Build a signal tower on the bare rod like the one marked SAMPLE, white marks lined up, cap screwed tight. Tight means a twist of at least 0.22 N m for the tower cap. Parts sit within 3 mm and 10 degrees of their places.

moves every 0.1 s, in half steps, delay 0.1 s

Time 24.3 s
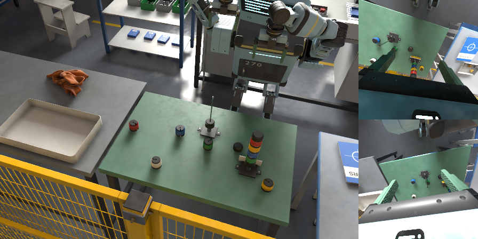C546 R552694588500600500597500474110e512670647 L596704538500600501596500472110e666680551

hold
B504497499
B514491498
B526483496
B536475494
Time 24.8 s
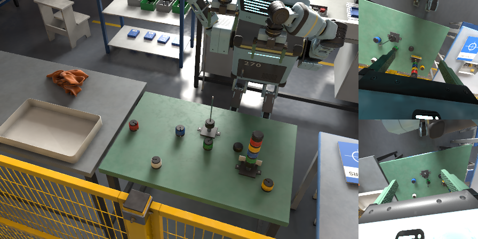C546 R550694587500600499596500473110e510670646 L593703537499600500596501472110e664680549

B542471492
B543471492
B538474493
B529480495
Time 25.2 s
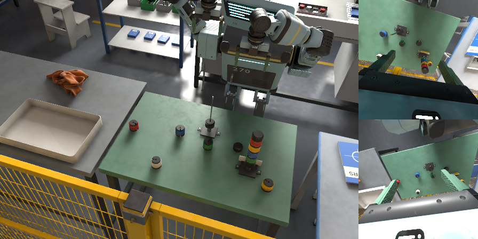C546 R530694573500600500596500471110e494670635 L573704522500600501595500470110e646680535

B516489497
hold
hold
hold
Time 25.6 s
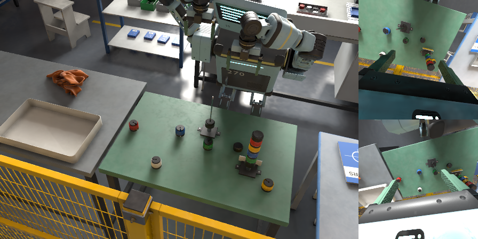C546 R524694569501600500596499470110e486670630 L566704518500600501595500469110e637680528

hold
hold
hold
hold
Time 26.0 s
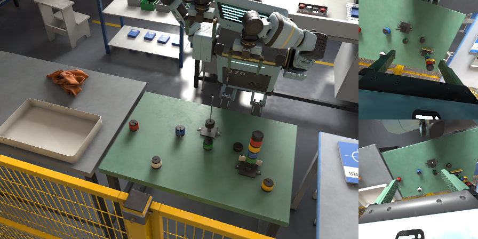C546 R525694570500600500596500470110e487670630 L567704518500600501595500469110e638680529

hold
hold
hold
R499502499 L500502500
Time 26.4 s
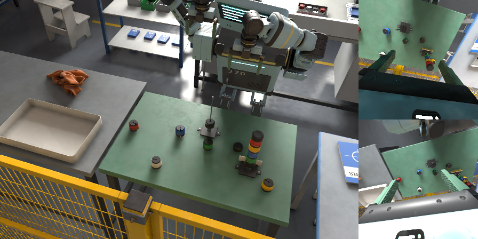C546 R525694570500600500596500470110e487670630 L567704518500600501595500469110e637680529

R500502500e499494501 L500502500e503496497
Re496486504 Le506488494
Re493478504 L500502500e509480494
Re491474506 Le510478493
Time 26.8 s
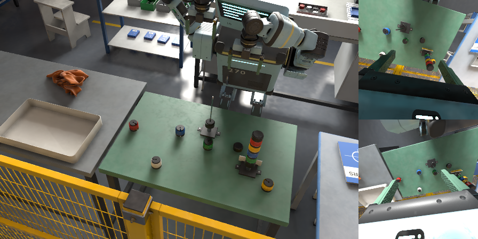C546 R525694570500600500596500471110e486669631 L567704519500600500595500469110e638679528

Re493470507 L500502497e510474493
Re493468507 Le510474496
Re496470507 L500500500e509474497
R500500500e496474507 Le507478499
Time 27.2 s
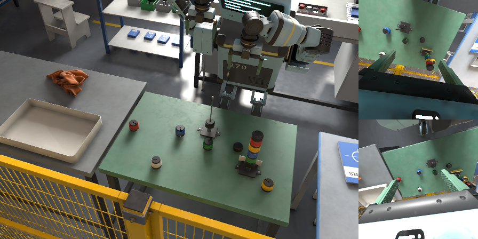C546 R525694570500600500596500470110e485663632 L567704518500600500595500469110e640673527

R500498500e497480506 L500498500e506484500
Re500488503 Le503490500
hold
hold
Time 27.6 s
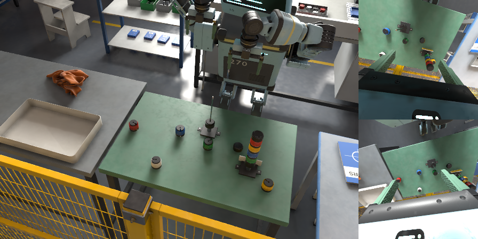C546 R525694570500600500596500470110e484658633 L567704518500600501595500469110e641669527

hold
hold
L503516506504490499496
L507536510511476497489
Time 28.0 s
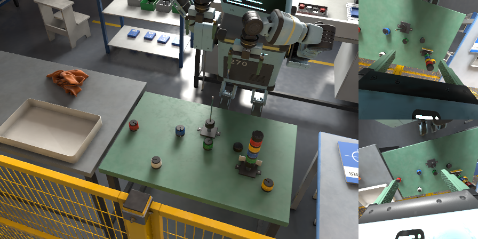C546 R525694570500600500596500470110e484658633 L567704519500600501595500470110e641669527

L511558511517464497500
L514574514520454497492
L514584517524446499500e534530472
L511588517527444502494e539534471
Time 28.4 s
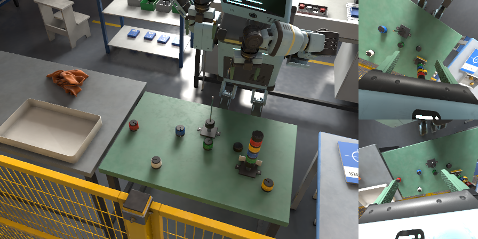C546 R525694570500600500596500470110e484658633 L569718521500599514600500499091e645674523

L505592514528444506500e543540469
L498594510527444507496e544544471
L489596500525442512500e539550471
L479600493524442513497e534554472
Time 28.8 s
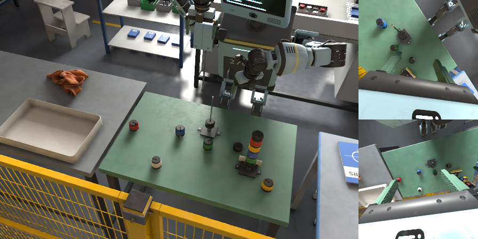C546 R525694570500600500596500470110e484658633 L570738524486594531591500541081e654682516

L469606483521444516500e527558474
R500500500 L459608475520446517500e516558476
L452606468517446520500
L448604461514448520500
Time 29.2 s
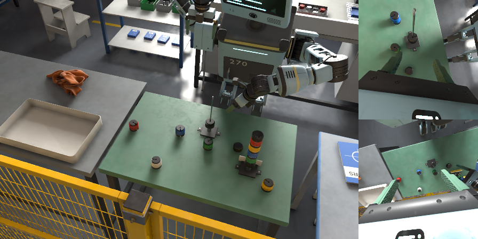C546 R525694570500600500596500470110e484658633 L563761520461586535566499575078e659694510

L445602458511450520500
L444602457508452520500
L448596458507454521500
L454586461503458520500
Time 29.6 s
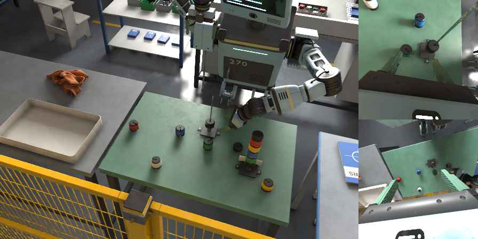C546 R525694570500600500596500470110e484658633 L551783511439576523534499594078e656708507

L465566467501468516500
L475544477500478511500
L487522487
L496506496497496503500
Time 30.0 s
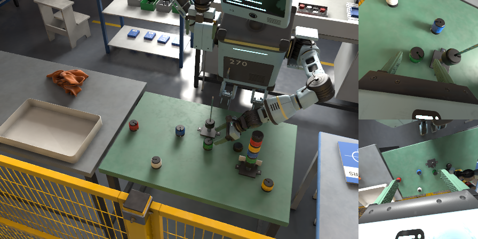C546 R525694570500600500596500470110e484658633 L544796506428569511514499599078e649716506

hold
hold
L487518501500502500497
L473540504500502500493
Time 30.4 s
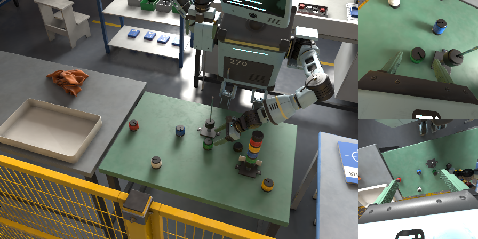C546 R525694570500600500596500470110e484658633 L544797505427568509513500599078e648715506

L463558505
L459560504500498500491
L466550505
L476534504
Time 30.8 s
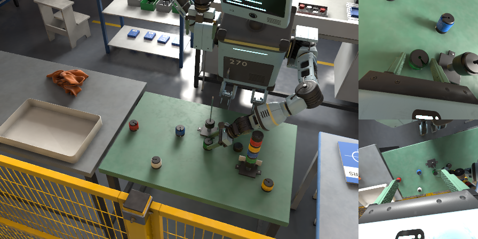C546 R525694570500600500596500470110e484658633 L536809507427568510513499599062e641726507

L489518500
hold
L500500500
L500500500500500500473
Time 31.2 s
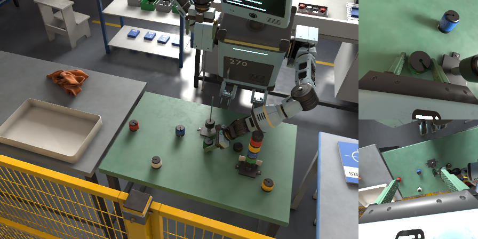C546 R525694570500600500596500470110e484658633 L534812507427568509513500599062e637731507

hold
L500500500
hold
hold
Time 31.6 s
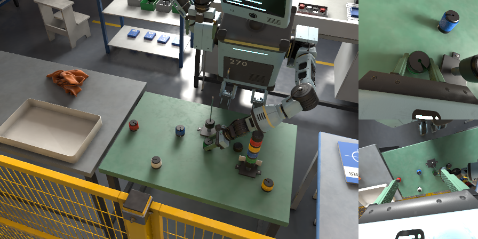C546 R525694570500600500596500470110e484658633 L534812507427568509513500599047e637731507

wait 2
Le503504500
Le510514499
Le516524499
Le520528500
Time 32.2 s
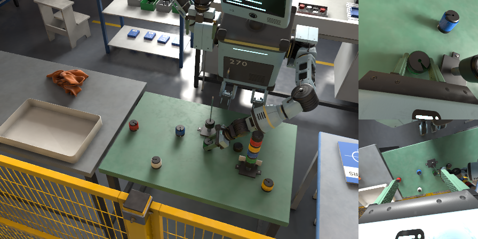C546 R525694570500600500596500470110e484658633 L534812507427568510513500599047e638732507

Le518532502
Le520538503
Le521544505
Le521546507
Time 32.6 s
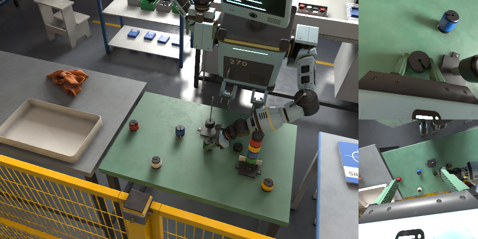C546 R525694570500600500596500470110e484658634 L534812507427568510513500599047e642739508

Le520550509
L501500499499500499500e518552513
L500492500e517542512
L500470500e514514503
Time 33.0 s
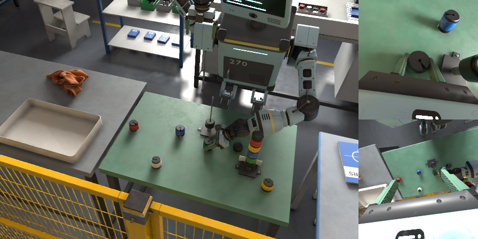C546 R525694570500600500596500470110e484658633 L534812507428569509513500599047e647749510

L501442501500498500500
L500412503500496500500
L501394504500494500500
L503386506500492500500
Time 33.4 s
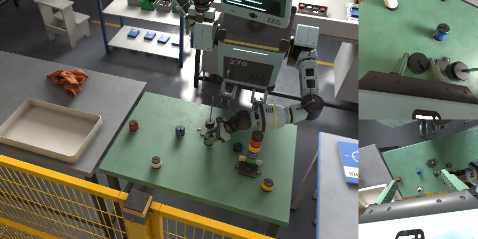C546 R525694570500600500596500470110e484658633 L534797507428569508511500599049e650747509

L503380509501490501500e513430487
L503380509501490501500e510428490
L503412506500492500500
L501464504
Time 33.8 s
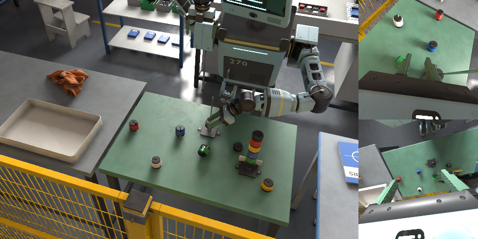C546 R525694570500600500596500470110e484658634 L535772509427568503504500600035e653732506

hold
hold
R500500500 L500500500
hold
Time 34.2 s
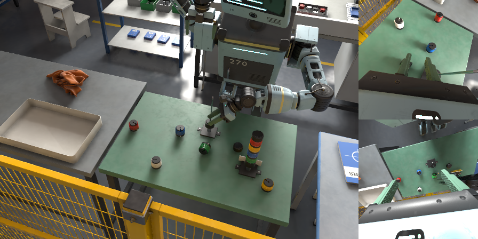C546 R525694570500600500596500470110e484658633 L535770509427568502503500600035e653730505

R497510503501506499500 L501490499500500500509
R487532507504516499500 L504468496
R476558515509530497496 L511442489500498500517
R466582522511546495500 L523420481
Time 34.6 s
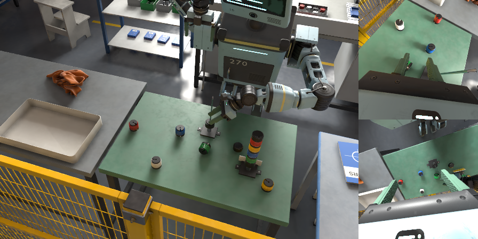C546 R523699571501600502593500462110e483659634 L536765508427568502502500600051e653728505

R459600526513556493495 L539410468500498500515
R457610528513560490500 L554416453
R456612526511560489497 L570432440500498500505
R456612526512560486500e447578535 L582452429
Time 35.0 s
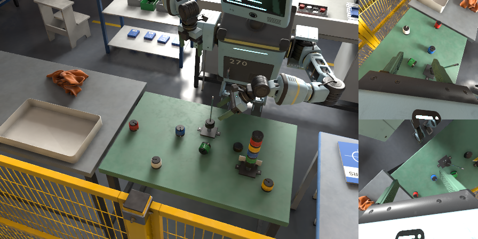C546 R514721576510599509569500428099e474669639 L545747500427568501501500600078e661720505

R460606525510558487497 L583474430
R466592519506552489500 L574490439501498499500
R469580517504546490500 L567498443
R470570509503540492497 L560500447
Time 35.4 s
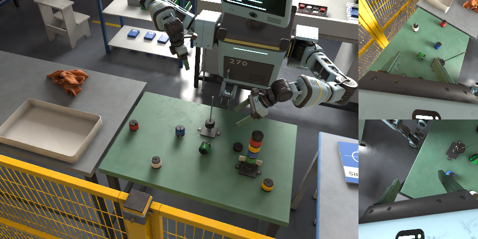C546 R506743581524597508534500406096e463688647 L562742486427568500499500600078e674720507

R476564501503538492500 L557502450e534502509
R479558495503536492500e507508530 L554502453500498500500
R475556491500540492497e522466526 L560500450
R469560474500550492500e513474513 L574500439
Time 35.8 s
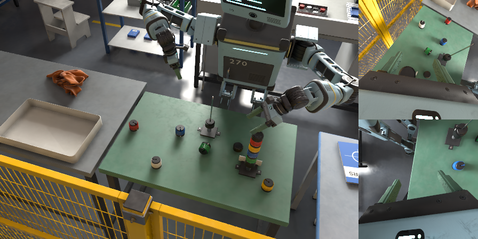C546 R500756581533594502505500400090e460701653 L575742475427568499499500600078e682721509

R464562451499560490496 L586506428500498500500
R466554425497564491500 L587518423
R470538409497560494500 L580530430
R483518425497542497500 L554532453500498500500
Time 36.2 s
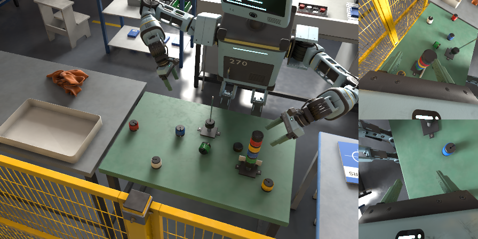C546 R493768569537592485462500408086e460701652 L593744460427568498498500600078e688724512

R492502449499522499500 L529528475
R493496462499514501500 L517524486
R493498465499514501497e491632467 L516522487
R496498462499514501500e498630460 L516524485
